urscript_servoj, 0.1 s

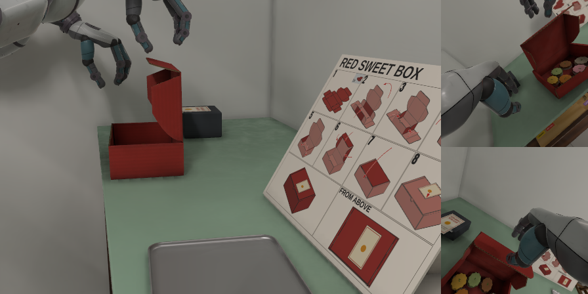R joints 69 6 -59 94 6 -91 59, 765 169 284, 24 0 -97, 97 1 24, 48, tips 21 24 153, 30 92 154, 6 92 154. L joints 19 40 4 112 45 -68 -1, 649 409 172, 16 -3 -99, -96 22 -16, 24, tips 21 -36 153, 30 -80 154, 5 -80 154. Torso joints 539. Base. Camera 616 -917 318, 25 94 -25, 97 -25 0
servoj([1.1964, 0.1013, -1.0311, 1.6383, 0.1112, -1.5863, 1.0256]) # right
rq_move(152) # right
set_thumb([0.021, 0.024, 0.153]) # right
set_index([0.030, 0.092, 0.154]) # right
set_middle([0.006, 0.092, 0.154]) # right
servoj([0.3291, 0.7008, 0.0779, 1.9554, 0.7785, -1.1886, -0.0143]) # left
rq_move(203) # left
set_thumb([0.021, -0.036, 0.153]) # left
set_index([0.030, -0.080, 0.154]) # left
set_middle([0.005, -0.080, 0.154]) # left
set_torso([0.539])
set_base([0.000, 0.000, 0.0000])

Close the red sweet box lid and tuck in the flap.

servoj([1.2068, 0.0936, -1.0128, 1.6071, 0.1374, -1.5799, 1.0090]) # right
servoj([0.3282, 0.7009, 0.0788, 1.9572, 0.7789, -1.1887, -0.0138]) # left
set_index([0.030, -0.079, 0.154]) # left
set_base([0.000, 0.000, 0.0001])
